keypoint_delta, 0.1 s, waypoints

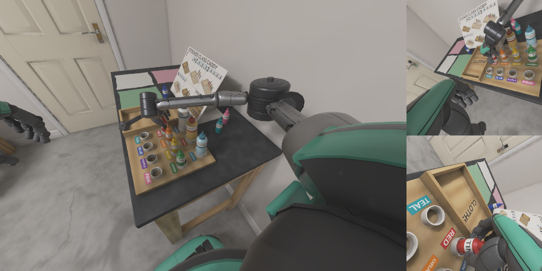R -151 414 467, 30 92 24, -54 -4 84, 24, tips 16 29 124, 21 68 125, 4 67 125, -13 63 122, -28 65 110. L -347 239 176, 0 100 1, -18 1 -98, 42, tips 15 -18 125, 22 -75 126, 4 -75 125, -12 -75 122, -28 -78 109. Base. Head -35 40. Camera 485, 5 71 70, 100 -7 0

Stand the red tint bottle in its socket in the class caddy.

R499502498494498514509499490t500511497i500492498m500496499r500499500 L500500501501500498499500498t500500500i500500500m500500500r500500500l500500500 B500500500 E499500
